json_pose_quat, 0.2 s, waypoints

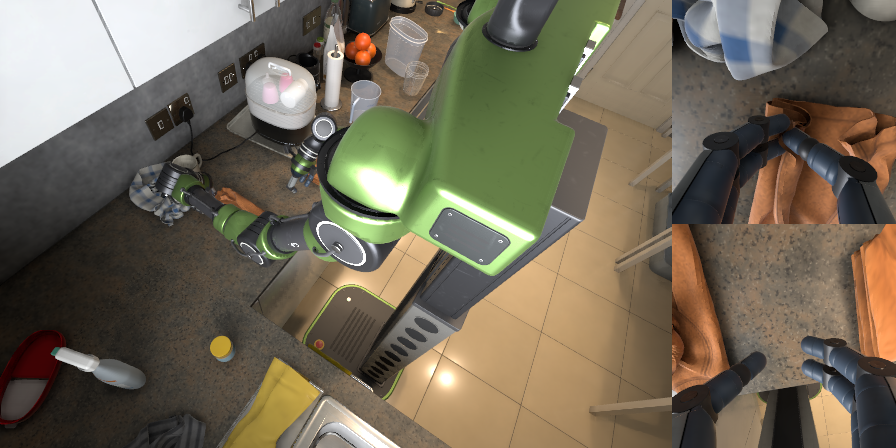R 424 -91 1022, 13 0 -99, -10 -99 -1, 30, tips 0 -24 146, 12 23 147, -12 23 147. L 660 117 937, 7 0 -100, 4 -100 0, 0, tips 0 7 144, 12 -4 147, -12 -3 146. Base. Camera 3 482 1903, 23 -49 -84, -84 -54 9
{"right": {"position": [0.424, -0.091, 1.022], "rotation": [0.004, -0.996, 0.051, -0.066], "gripper": 0.030, "thumb": [0.000, -0.024, 0.146], "index": [0.012, 0.023, 0.147], "middle": [-0.012, 0.023, 0.147]}, "left": {"position": [0.660, 0.117, 0.937], "rotation": [0.001, 0.999, 0.020, 0.035], "gripper": 0.000, "thumb": [0.000, 0.007, 0.144], "index": [0.012, -0.004, 0.147], "middle": [-0.012, -0.003, 0.146]}, "base": [0.000, 0.000, 0.000]}

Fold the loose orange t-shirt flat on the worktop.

{"right": {"index": [0.012, 0.024, 0.147]}, "left": {"position": [0.660, 0.125, 0.937], "rotation": [0.000, 0.999, 0.019, 0.035], "thumb": [0.000, -0.020, 0.127], "index": [0.012, 0.020, 0.133], "middle": [-0.012, 0.018, 0.134]}}
